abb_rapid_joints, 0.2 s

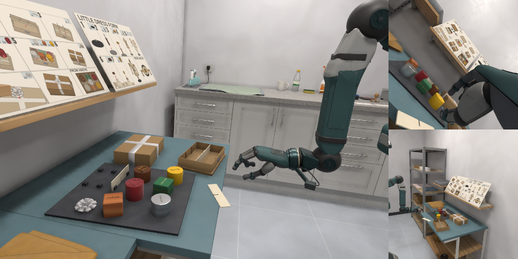R joints -83 60 122 -82 -7, 119 557 107, 16 67 -73, -1 74 68, 16, tips 15 27 125, 20 72 126, 6 44 80. Torso joints 680. Base. Camera -555 650 439, 95 9 -30, 11 -99 6
MoveAbsJ [-82.8,60.0,122.1,-82.1,-7.1], vmax, fine, tool0;
g_MoveTo 16.4;
Set_thumb [15.1,26.9,124.5];
Set_index [19.7,72.5,126.4];
Set_middle [5.6,44.1,80.1];
Set_torso [679.9];
Set_base [0.0,0.0,0.0];

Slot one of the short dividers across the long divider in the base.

g_MoveTo 10.9;
Set_thumb [15.0,29.5,124.6];
Set_index [21.3,64.2,125.3];
Set_middle [5.6,47.0,86.0];
